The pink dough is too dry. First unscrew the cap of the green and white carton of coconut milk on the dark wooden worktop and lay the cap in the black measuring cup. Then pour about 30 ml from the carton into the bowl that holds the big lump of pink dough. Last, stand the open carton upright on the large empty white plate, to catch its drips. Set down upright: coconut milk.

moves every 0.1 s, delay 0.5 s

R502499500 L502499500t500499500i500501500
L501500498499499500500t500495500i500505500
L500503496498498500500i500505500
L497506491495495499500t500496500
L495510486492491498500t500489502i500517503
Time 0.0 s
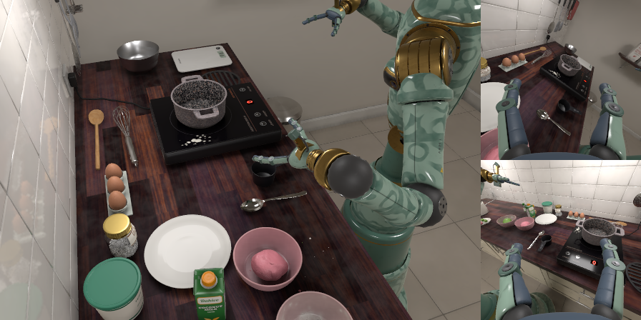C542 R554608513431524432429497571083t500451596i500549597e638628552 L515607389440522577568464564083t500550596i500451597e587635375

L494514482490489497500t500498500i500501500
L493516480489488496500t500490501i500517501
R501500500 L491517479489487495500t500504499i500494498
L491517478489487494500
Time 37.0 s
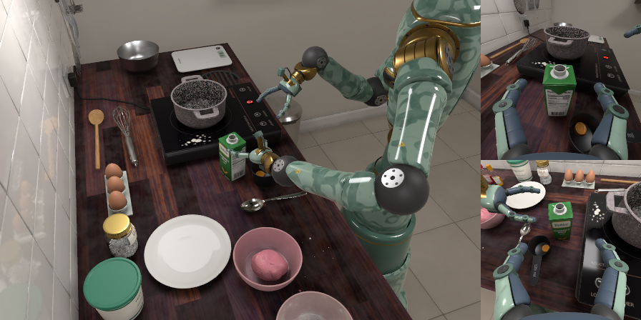C542 R518641464431557455445500584077t500456596i500544597e599650497 L501650436446524581583500555076t500544597i500457597e568613364

L497521507t500499500i500501500
L495525511
L493526514t500498500i500501500
L492523515t500493501i500511502
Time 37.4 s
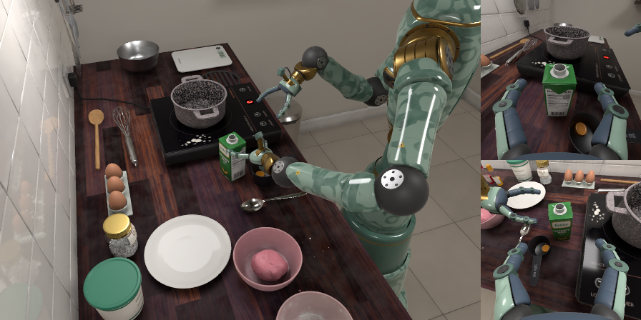C542 R518641464431557455445500584077t500456596i500544597e599650497 L501651436446524581583500555078t500545597i500456597e568613364

L493517514t500498500i500502500
L494512512t500493501i500513501
L495509510t500499499i500502499
L497505508t500498499i500502499
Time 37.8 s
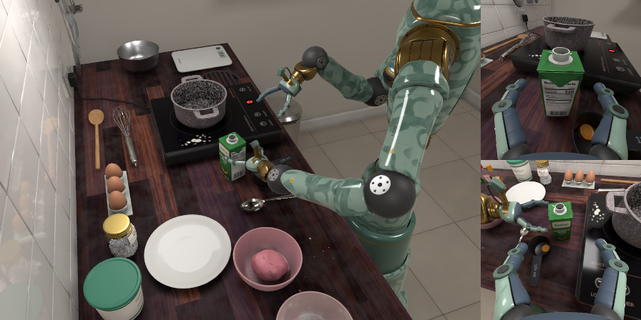C542 R518641464431557455445500584077t500456596i500544597e599650497 L498662441446524581583500555075t500543597i500457597e565622370

L499502505t500499499i500496499
Lt500497500
L501500501t500496500i500498500
Lt500496500
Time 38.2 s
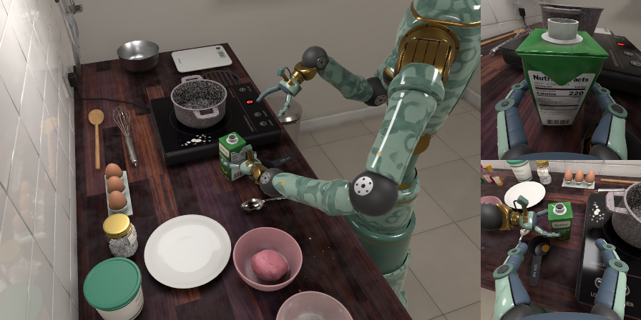C542 R518641464431557455445500584077t500456596i500544597e599650497 L495668445446524581583500555061t500537597i500465598e562627375

Lt500497500
Lt500498500
hold
Lt500499500
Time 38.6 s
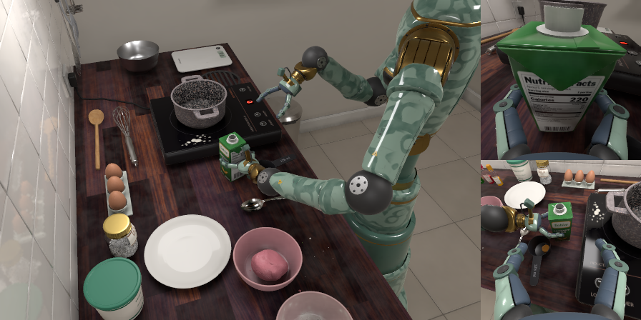C542 R518641464431557455445500584077t500456596i500544597e599650497 L494669447446524581583500555061t500534596i500463597e561629377

Lt500499500
Lt500499500i500508500
Lt500490499i500520499
Lt500499500i500505500
Lt500499500i500505500
Lt500490499i500518498
Lt500481497i500530494
Lt500478496i500533492
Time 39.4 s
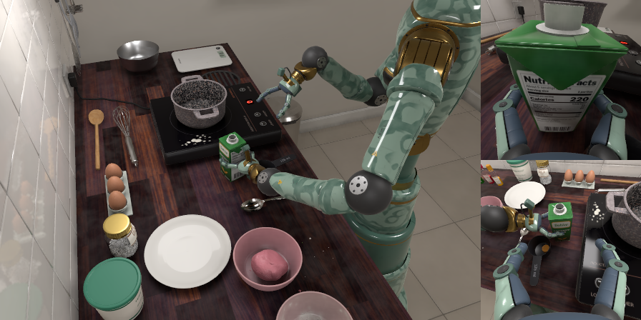C542 R518641464431557455445500584077t500456596i500544597e599650497 L494669447446524581583500555056t500531596i500464597e561629377

Lt500477494i500534490
Lt500477494
hold
hold
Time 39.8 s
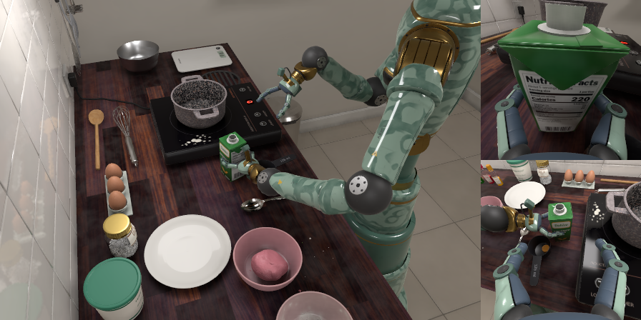C542 R518641464431557455445500584077t500456596i500544597e599650497 L494669447446524581583500555051t500530596i500468597e561629377

L502494500
L502487500
L501476499
L502467495500499501500
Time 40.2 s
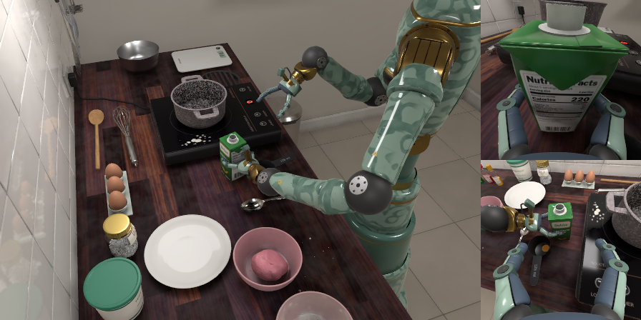C542 R518641464431557455445500584077t500456596i500544597e599650497 L494669447446524581583500555048t500528596i500469597e561629377

L506468482499496502500
L509473467498493504500
L510483456497491505500
L511492451496490505500
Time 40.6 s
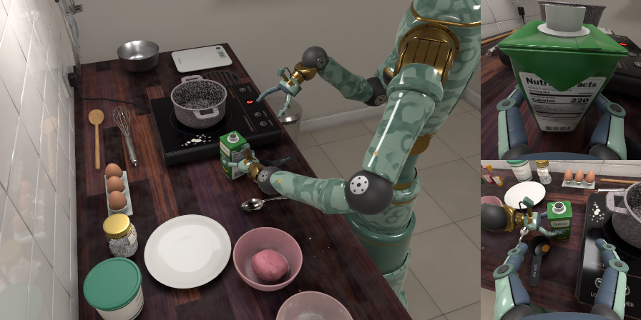C542 R518641464431557455445500584077t500456596i500544597e599650497 L494666447446525581583500555048t500528596i500469597e561626375

L511495449496489505500
L512495448495489506500
L512496448495489505500
L511496448495489505500e535497497
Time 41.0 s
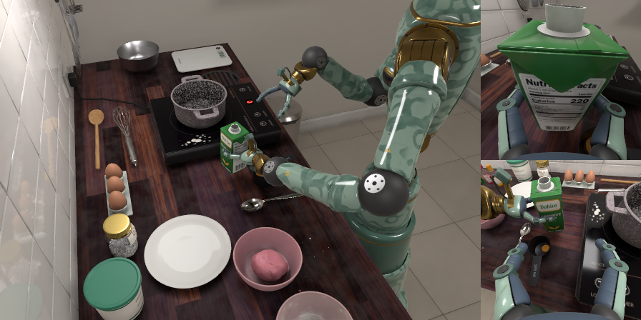C542 R518641464431557455445500583077t500456596i500544597e599650497 L496654437440524576579504561048t500528596i500469597e569619366

L511496448495489505500
L512497449495489504500
L511496449495489503500
L511496449494489504500
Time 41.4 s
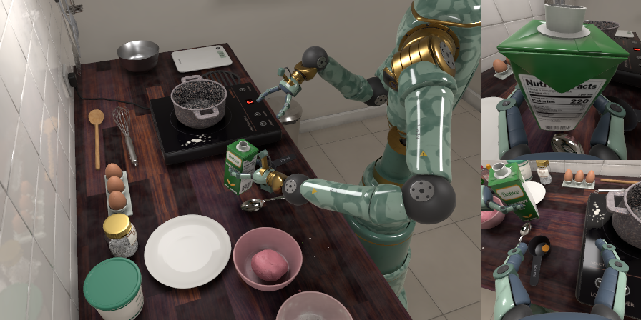C542 R518641464431557455445500583077t500456596i500544597e599650497 L501652414427524564568514572048t500528596i500469597e586615361

L511496449494489504500
L511497450493489503500
L510498452491489504500
L508499456488491506500
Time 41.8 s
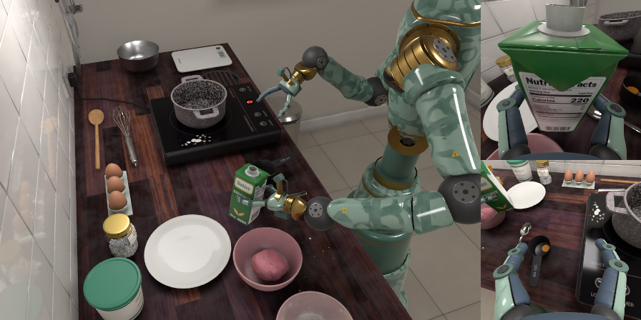C542 R518641464431557455445500583077t500456596i500544597e599650497 L504651394417523551556522580048t500528596i500469597e596614361

L505501467485494507500
L502503480483497506500
L499504489483499506500
L499506492483499507500
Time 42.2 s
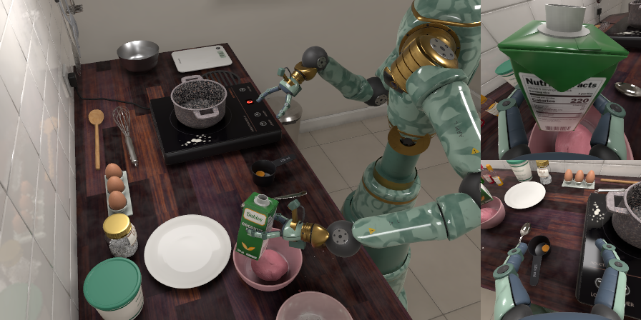C542 R518641464431557455445500584077t500456596i500544597e599650497 L508650372409523535541532585048t500528596i500469597e604612362

L499508494482500507500
L499508495482500506500
L499508495483500506500
L499508496483500507500
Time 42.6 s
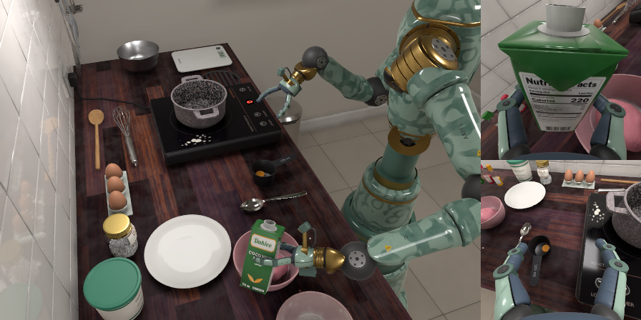C542 R518641464431557455445500584077t500456596i500544597e599650497 L510651357405520522529553580048t500528596i500469597e606616364

L500505497482500507500
L500502497482500506500
L501500497484500506500
L500499498486500505500
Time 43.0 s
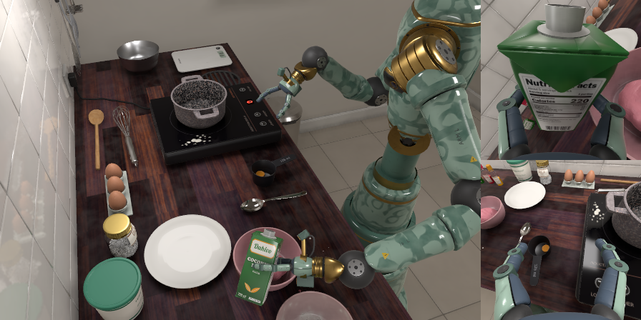C542 R518641464431557455445500584077t500456596i500544597e599650497 L509655353403516516523574563048t500528596i500469597e605623368

L501498499490500504500
L501498499494500503500t500477494i500535489
L501498500497500501500
hold
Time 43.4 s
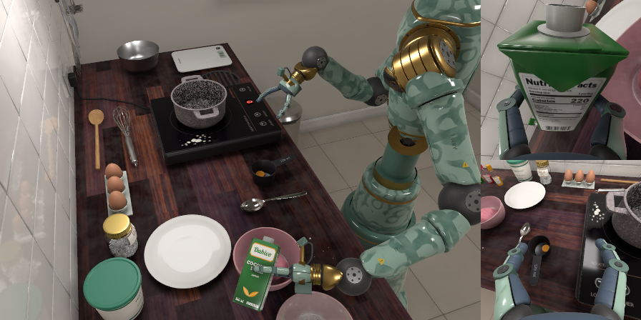C542 R518641464431557455445500584077t500456596i500544597e599650497 L508658351401510513514591539048t500528596i500469597e603631373

hold
hold
hold
hold
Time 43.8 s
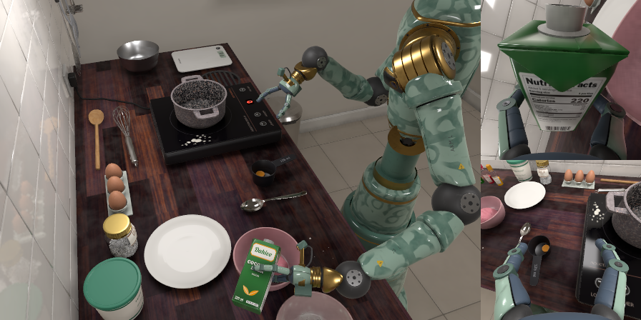C542 R518641464431557455445500584077t500456596i500544597e599650497 L508658350401507511509596526048t500528596i500469597e603633374

hold
hold
hold
hold
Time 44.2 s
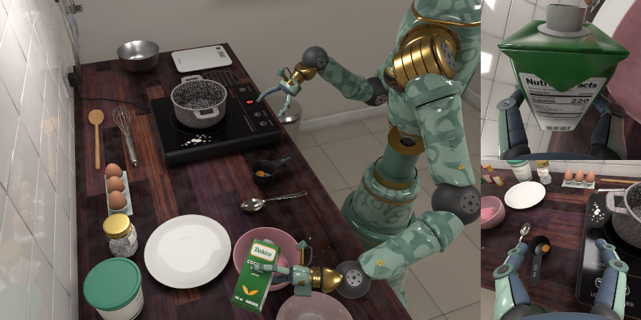C542 R518641464431557455445500584077t500456596i500544597e599650497 L508657351401507511510596526048t500528596i500469597e603633374

hold
hold
hold
hold
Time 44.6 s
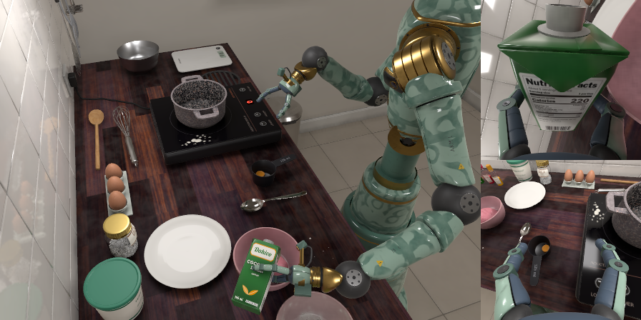C542 R518641464431557455445500584077t500456596i500544597e599650497 L508657351401507512510596526048t500528596i500469597e603633374

hold
hold
hold
hold
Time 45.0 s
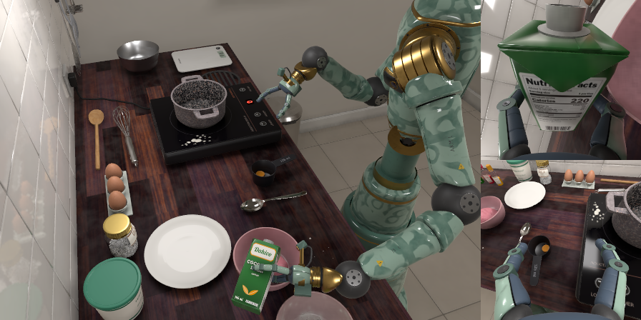C542 R518641464431557455445500584077t500456596i500544597e599650497 L508657351401507512510596526048t500528596i500469597e603633374

hold
hold
hold
hold
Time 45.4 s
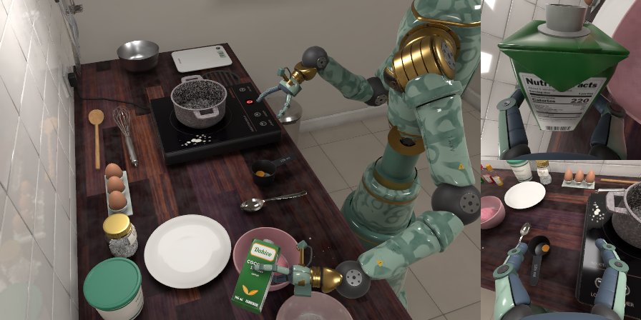C542 R518641464431557455445500584077t500456596i500544597e599650497 L508657351401507512510596526048t500528596i500469597e603633374

L501498500495500502500
L501498500491500504500
L502498500489500504500
L502498500489500504500
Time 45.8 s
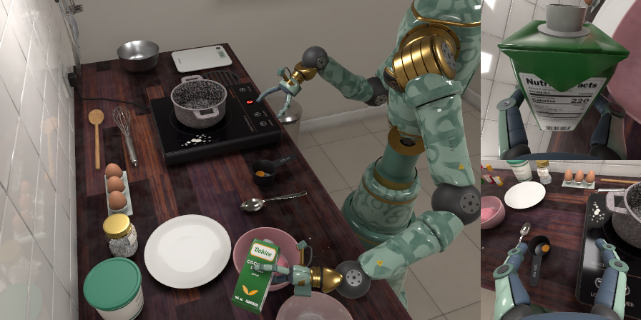C542 R518641464431557455445500584077t500456596i500544597e599650497 L508657351401507512510596526048t500528596i500469597e603633374

L501498500491500504500
L501498501493500503500e497507506
L502498501495500502500
L502499501497500501500
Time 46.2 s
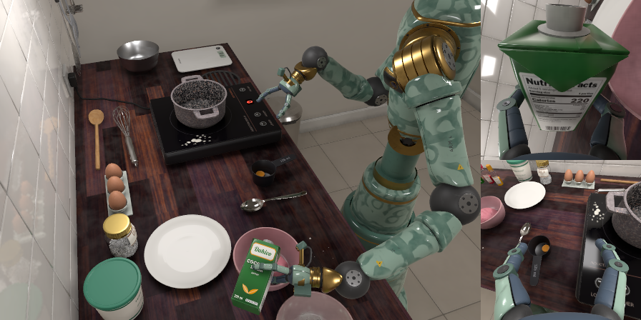C542 R518641464431557455445500584077t500456596i500544597e599650497 L508657350401505511506598518048t500528596i500469597e602634376

hold
hold
hold
hold
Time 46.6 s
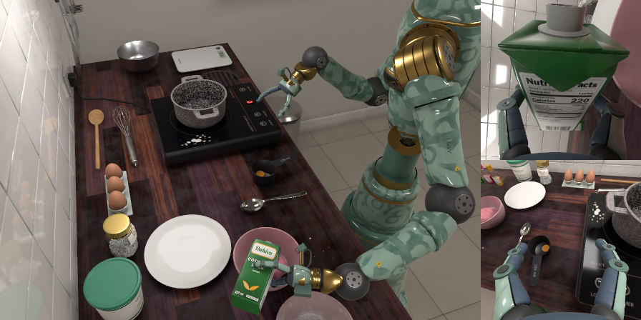C542 R518641464431557455445500584077t500456596i500544597e599650497 L508657350401501511502600506048t500528596i500469597e602636378

hold
hold
hold
hold
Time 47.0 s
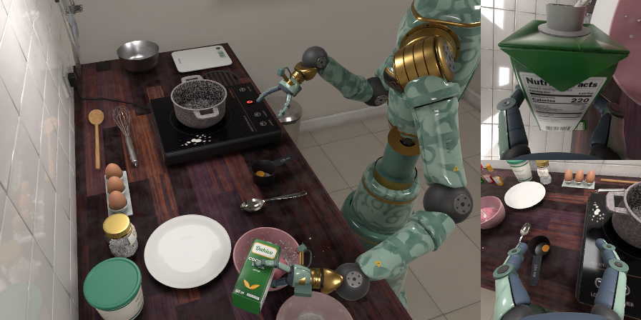C542 R518641464431557455445500584077t500456596i500544597e599650497 L508657350401501511501600504048t500528596i500469597e602637378

hold
hold
hold
hold
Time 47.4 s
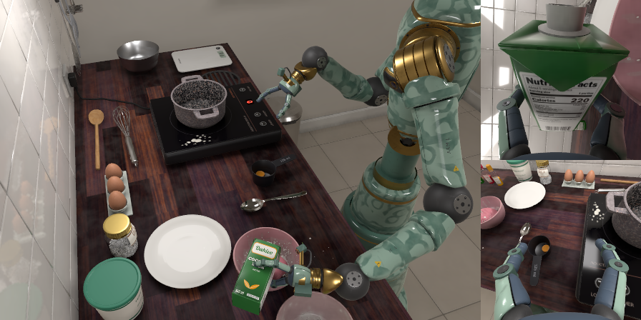C542 R518641464431557455445500584077t500456596i500544597e599650497 L508657350401501511501600504048t500528596i500469597e602637378

L501498500503500499500
L501498500507500497500
L502499501511500496500
L502500501514500495500
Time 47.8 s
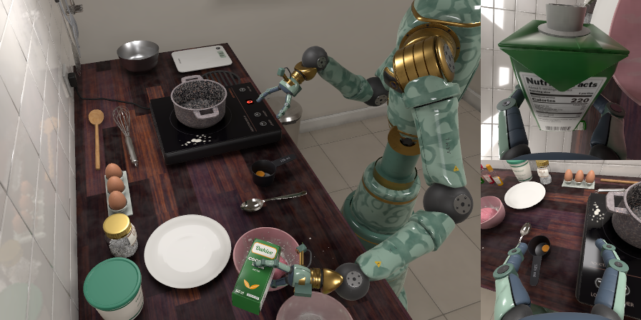C542 R518641464431557455445500584077t500456596i500544597e599650497 L508657350401501511501600504048t500528596i500469597e602637378

L502500501515500495500
L502500501514500495500
L502499501509500497500
hold
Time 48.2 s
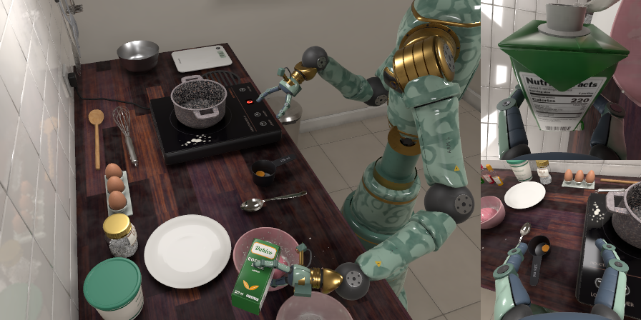C542 R518641464431557455445500584077t500456596i500544597e599650497 L508657350401503511503600509048t500528596i500469597e602636377

L501499501
hold
hold
hold
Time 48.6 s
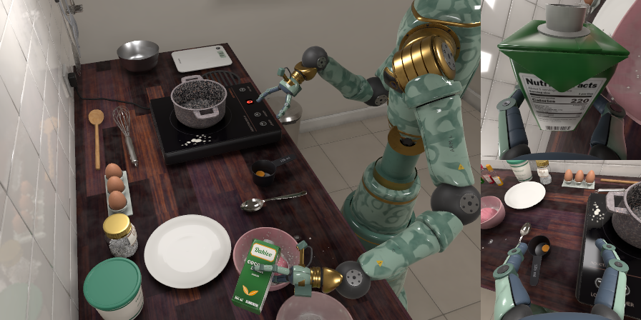C542 R518641464431557455445500584077t500456596i500544597e599650497 L508658351401508512511595530048t500528596i500469597e603633374

hold
hold
hold
hold
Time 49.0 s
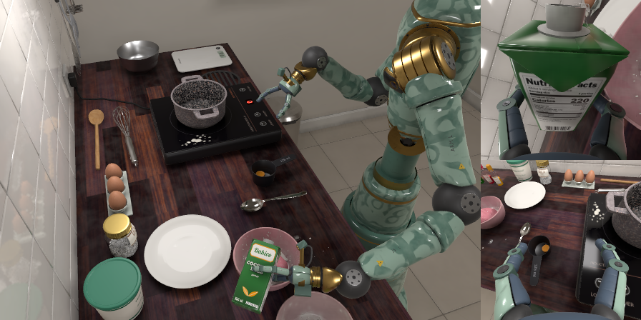C542 R518641464431557455445500584077t500456596i500544597e599650497 L508658351401508512512594532048t500528596i500469597e603632374

hold
hold
hold
hold
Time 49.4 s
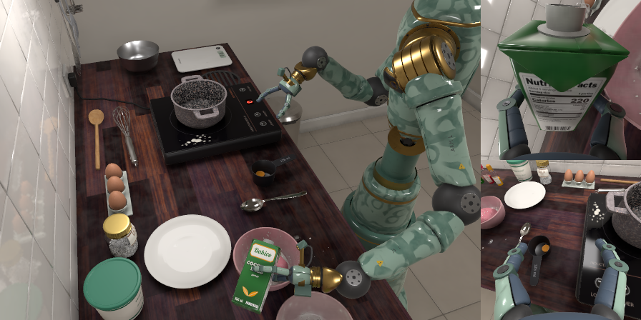C542 R518641464431557455445500584077t500456596i500544597e599650497 L508658351401508512512594532048t500528596i500469597e603632374

hold
hold
hold
hold
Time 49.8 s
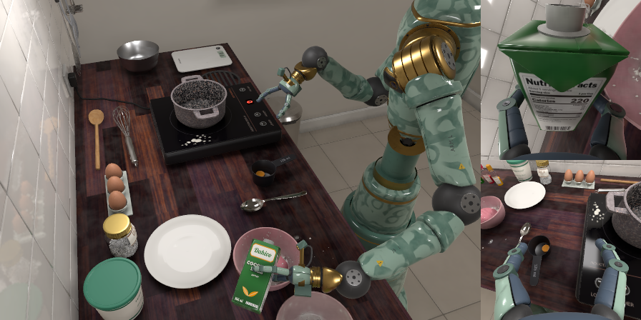C542 R518641464431557455445500584077t500456596i500544597e599650497 L508658351401508512512594532048t500528596i500469597e603632374

hold
hold
hold
hold
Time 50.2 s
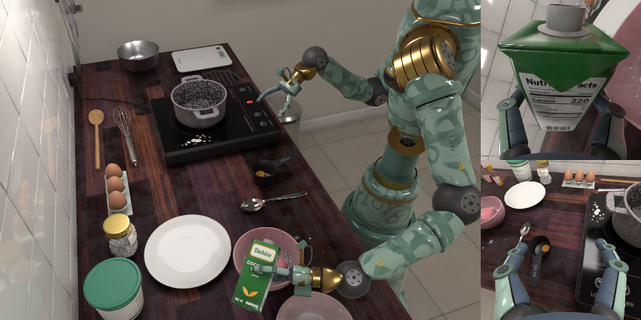C542 R518641464431557455445500584077t500456596i500544597e599650497 L508658351401508512512594532048t500528596i500469597e603632374

hold
hold
hold
hold
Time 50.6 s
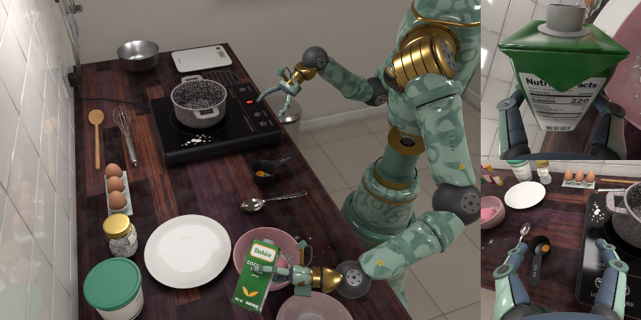C542 R518641464431557455445500584077t500456596i500544597e599650497 L508658351401508512512594532048t500528596i500469597e603632374

hold
hold
hold
hold
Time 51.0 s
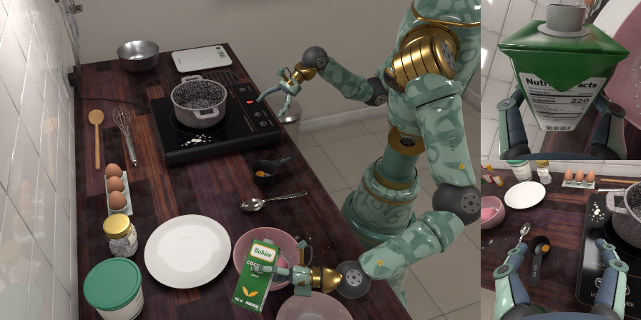C542 R518641464431557455445500584077t500456596i500544597e599650497 L508658351401508512512594532048t500528596i500469597e603632374

hold
hold
hold
hold
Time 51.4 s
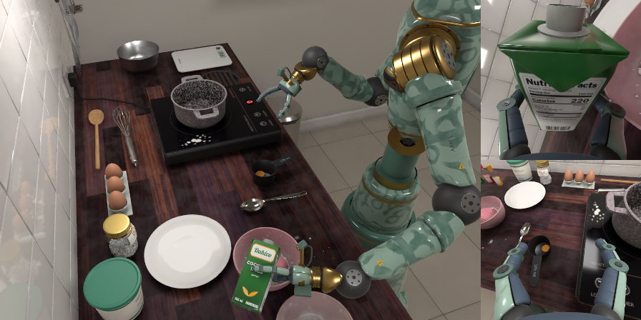C542 R518641464431557455445500584077t500456596i500544597e599650497 L508658351401508512512594532048t500528596i500469597e603632374

hold
hold
hold
hold
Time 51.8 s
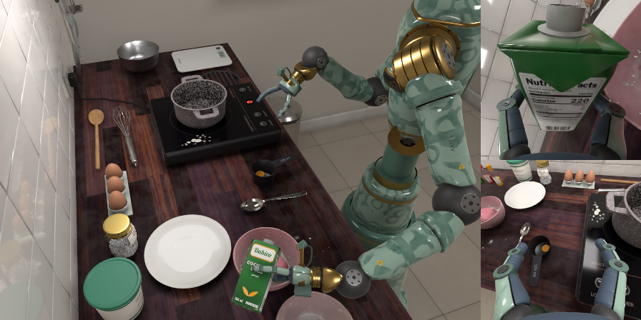C542 R518641464431557455445500584077t500456596i500544597e599650497 L508658351401508512512594532048t500528596i500469597e603632374

hold
hold
hold
hold
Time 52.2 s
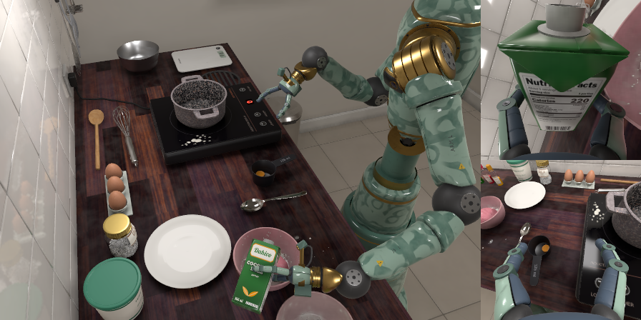C542 R518641464431557455445500584077t500456596i500544597e599650497 L508658351401508512512594532048t500528596i500469597e603632374

hold
hold
hold
hold
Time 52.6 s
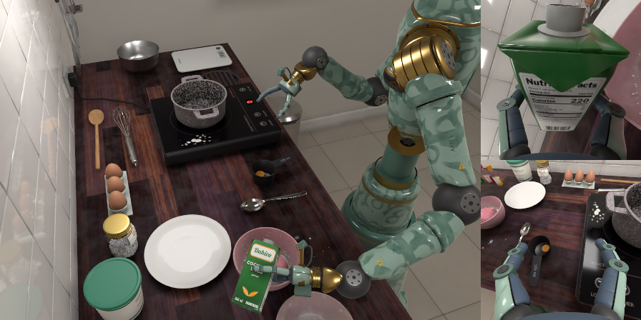C542 R518641464431557455445500584077t500456596i500544597e599650497 L508658351401508512512594532048t500528596i500469597e603632374

hold
hold
hold
hold
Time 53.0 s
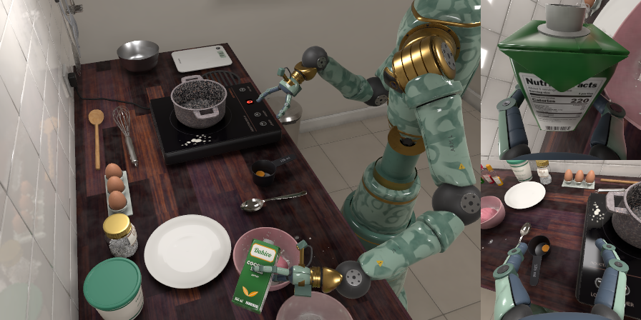C542 R518641464431557455445500584077t500456596i500544597e599650497 L508658351401508512512594532048t500528596i500469597e603632374

hold
hold
hold
hold
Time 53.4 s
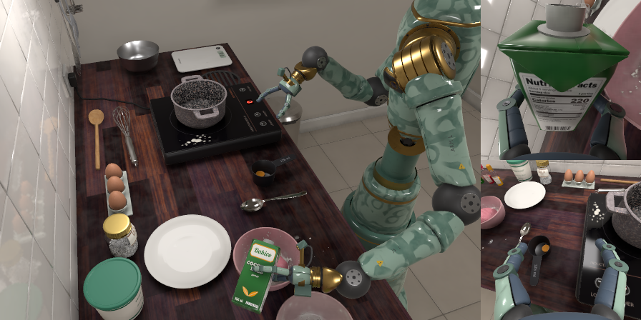C542 R518641464431557455445500584077t500456596i500544597e599650497 L508658351401508512512594532048t500528596i500469597e603632374

hold
hold
hold
hold
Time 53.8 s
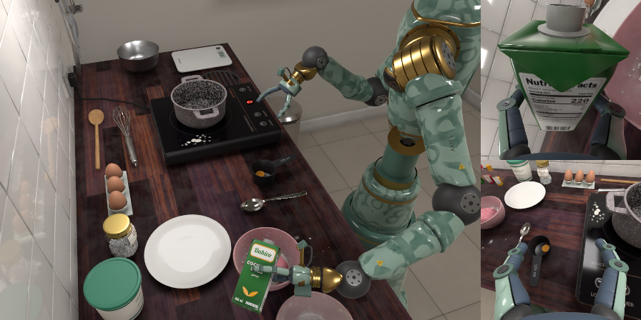C542 R518641464431557455445500584077t500456596i500544597e599650497 L508658351401508512512594532048t500528596i500469597e603632374

hold
hold
hold
hold
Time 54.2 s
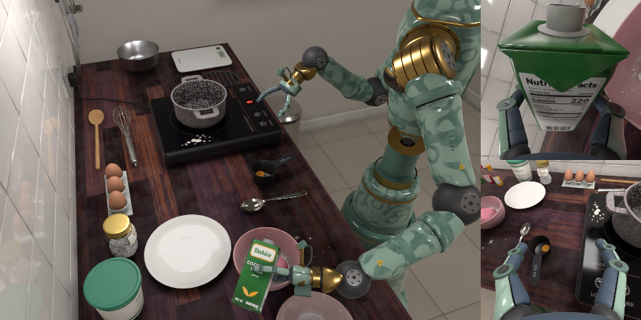C542 R518641464431557455445500584077t500456596i500544597e599650497 L508658351401508512512594532048t500528596i500469597e603632374

hold
hold
hold
hold
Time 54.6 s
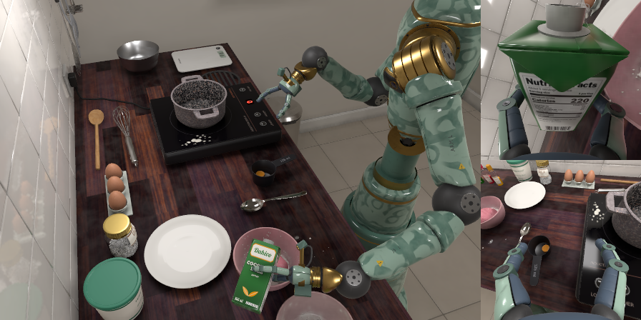C542 R518641464431557455445500584077t500456596i500544597e599650497 L508658351401508512512594532048t500528596i500469597e603632374

hold
hold
hold
hold
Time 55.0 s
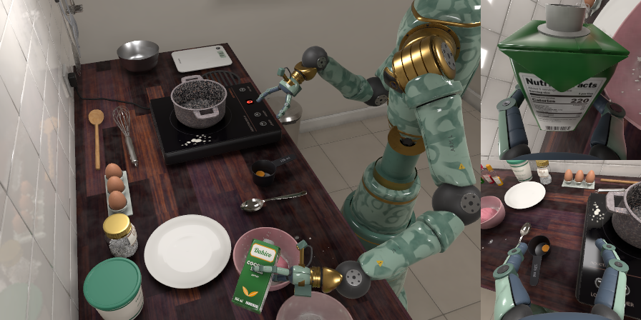C542 R518641464431557455445500584077t500456596i500544597e599650497 L508658351401508512512594532048t500528596i500469597e603632374

hold
hold
hold
hold
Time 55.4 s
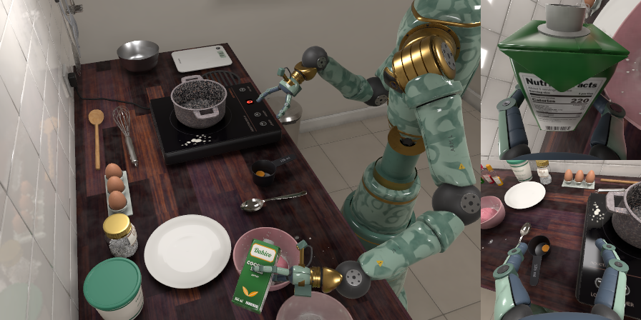C542 R518641464431557455445500584077t500456596i500544597e599650497 L508658351401508512512594532048t500528596i500469597e603632374

hold
hold
hold
hold
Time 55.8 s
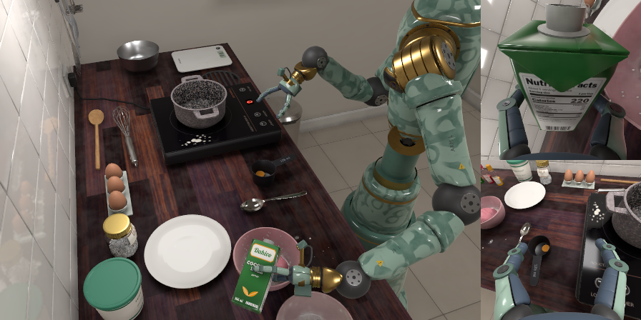C542 R518641464431557455445500584077t500456596i500544597e599650497 L508658351401508512512594532048t500528596i500469597e603632374

hold
hold
hold
hold
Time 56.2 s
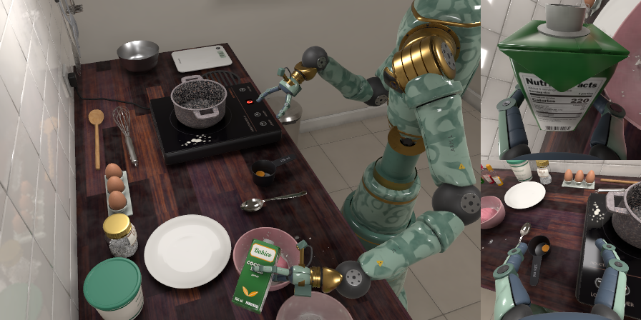C542 R518641464431557455445500584077t500456596i500544597e599650497 L508658351401508512512594532048t500528596i500469597e603632374

hold
hold
hold
hold
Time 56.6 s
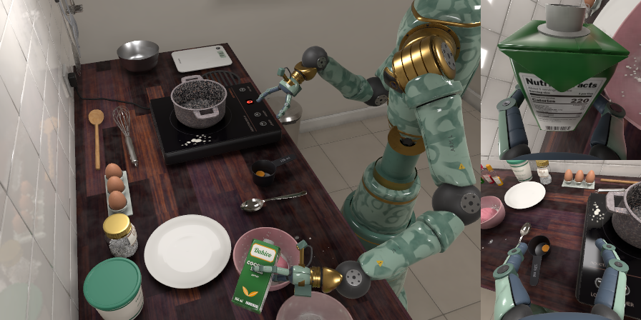C542 R518641464431557455445500584077t500456596i500544597e599650497 L508658351401508512512594532048t500528596i500469597e603632374

hold
hold
hold
hold
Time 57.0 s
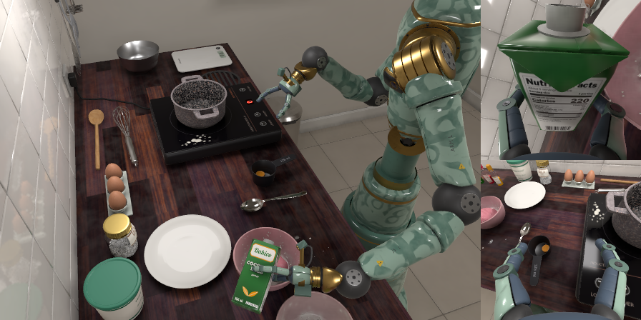C542 R518641464431557455445500584077t500456596i500544597e599650497 L508658351401508512512594532048t500528596i500469597e603632374

hold
hold
hold
hold
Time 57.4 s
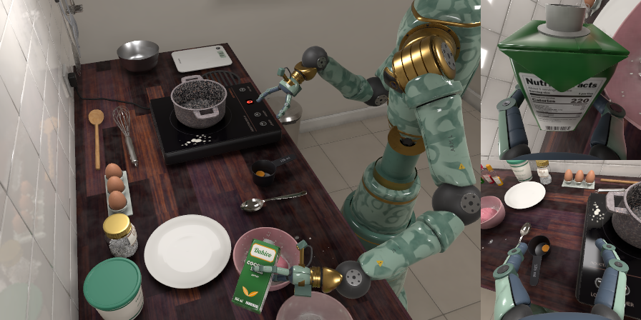C542 R518641464431557455445500584077t500456596i500544597e599650497 L508658351401508512512594532048t500528596i500469597e603632374

hold
hold
hold
hold
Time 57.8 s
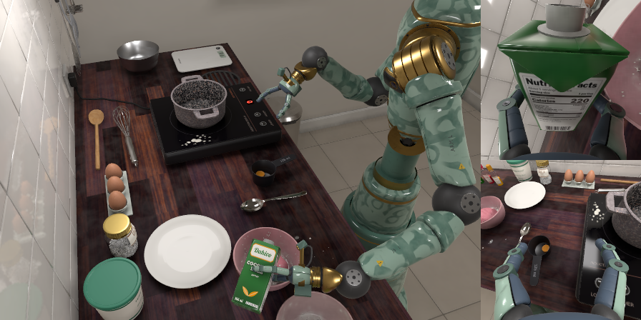C542 R518641464431557455445500584077t500456596i500544597e599650497 L508658351401508512512594532048t500528596i500469597e603632374

hold
hold
L502497501502500499500
L502495502505500498500
